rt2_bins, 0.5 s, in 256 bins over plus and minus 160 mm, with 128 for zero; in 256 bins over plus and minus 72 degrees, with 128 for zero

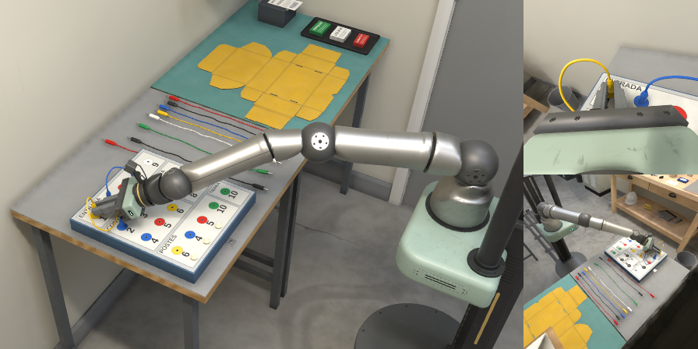R 851 441 66, 81 38 -44, 42 -91 0, 11. Camera 0 1363 1284, 30 -68 -67, -89 -45 6

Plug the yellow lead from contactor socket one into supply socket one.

0 126 128 113 127 130 128 255
